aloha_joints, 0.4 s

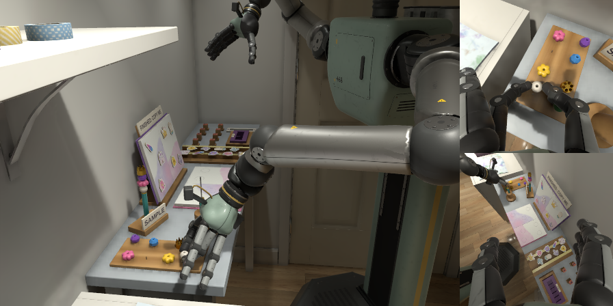R joints 14 103 32 142 -62 26 -153, 414 -233 372, 53 43 -73, 71 -69 11, 126, tips 0 -75 145, 23 74 147, 0 74 147, -23 74 147. L joints 70 57 -85 110 -49 -43 -146, 633 263 33, 65 1 -76, -1 -100 -1, 16, tips 0 19 145, 23 -97 134, 0 -15 147, -23 -97 134. Torso joints 674. Camera 677 929 519, -20 -91 -37, -98 22 -2
[1.222, 0.993, -1.482, 1.915, -0.857, -0.753, -2.549, 0.12, 0.000, 0.019, 0.145, 0.023, -0.097, 0.134, 0.000, -0.015, 0.147, -0.023, -0.097, 0.134, 0.253, 1.791, 0.550, 2.484, -1.087, 0.462, -2.666, 1.00, 0.000, -0.075, 0.145, 0.023, 0.074, 0.147, 0.000, 0.074, 0.147, -0.023, 0.074, 0.147, 0.674]

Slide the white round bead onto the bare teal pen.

[1.362, 0.957, -1.422, 2.011, -1.150, -0.706, -2.312, 0.00, 0.000, 0.016, 0.144, 0.023, -0.097, 0.135, 0.000, -0.009, 0.145, -0.023, -0.097, 0.135, 0.254, 1.791, 0.550, 2.483, -1.088, 0.463, -2.666, 1.00, 0.000, -0.075, 0.145, 0.023, 0.074, 0.147, 0.000, 0.074, 0.147, -0.023, 0.074, 0.147, 0.674]
